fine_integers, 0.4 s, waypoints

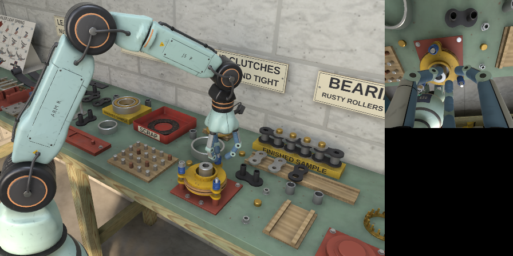R 399 -257 141, 0 0 -100, -59 -81 0, 27, tips 0 -21 146, 19 11 147, -19 11 146. Base. Camera -337 -685 707, 71 51 -49, 59 -81 0
39900,-25655,14085,29841,-9779,-45,2700,0,-2146,14619,1863,1067,14655,-1856,1102,14634,0,0,0

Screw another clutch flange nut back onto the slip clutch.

45896,-35053,13508,31375,-132,71,2685,0,-2126,14613,1740,1015,14671,-1894,1116,14628,-12,51,1
